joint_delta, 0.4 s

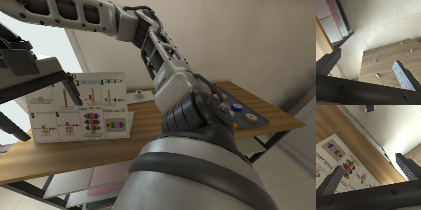R joints 125 47 -98 112 -61 98 -115, 362 -177 253, 0 0 -100, 0 100 0, 110. L joints 128 26 -116 67 -56 97 -144, 512 182 290, 0 0 -100, 0 100 0, 110. Torso joints 335. Base. Head -71 37. Camera 69 -82 423, 26 -76 -60, -94 -33 0

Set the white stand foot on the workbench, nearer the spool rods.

R505531503472508521498474 L498530508520520487530460 B500500500
